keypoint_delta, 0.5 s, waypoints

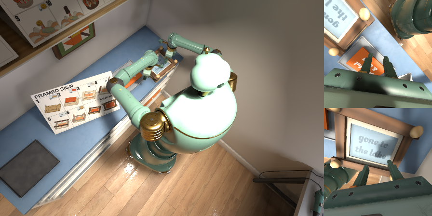R 313 1112 854, 0 100 0, 23 0 97, 53. L 156 1101 673, 0 100 0, -13 0 -99, 31. Base. Camera 1986, 23 90 37, 97 -24 0

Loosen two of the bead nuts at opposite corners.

R487500551451501554549500450 L541504517458500525543500476 B500500500
